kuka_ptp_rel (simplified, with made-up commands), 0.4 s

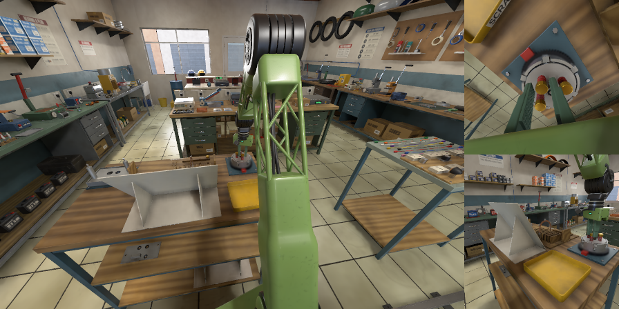R joints 16 29 108 0 43 -158, 754 -201 96, 0 0 -100, 61 79 0, 28. Torso joints 540. Base. Head -22 32. Camera 23 161 623, 78 -31 -54, -37 -93 0

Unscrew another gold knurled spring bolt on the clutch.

PTP_REL {A1 -0.01, A2 0.03, A3 -0.07, A4 -0.06, A5 0.15, A6 32.91}
